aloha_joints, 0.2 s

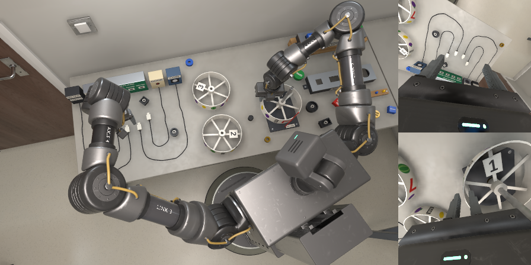R joints 111 29 -122 131 -63 1 36, 404 -215 95, 0 0 -100, -49 -87 0, 20. L joints 143 34 -138 93 -78 41 128, 515 374 336, -3 0 -100, 12 99 0, 90. Torso joints 756. Base. Camera 120 289 1269, 24 -14 -96, -51 -86 0
[2.491, 0.597, -2.405, 1.622, -1.355, 0.723, 2.228, 0.82, 1.933, 0.513, -2.123, 2.288, -1.092, 0.010, 0.627, 0.18, 0.756, 0.000, 0.000, 0.000]

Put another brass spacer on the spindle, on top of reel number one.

[2.489, 0.602, -2.460, 1.652, -1.340, 0.717, 1.986, 0.46, 2.020, 0.603, -2.149, 2.210, -1.108, 0.121, 0.465, 0.18, 0.756, 0.000, 0.000, 0.000]
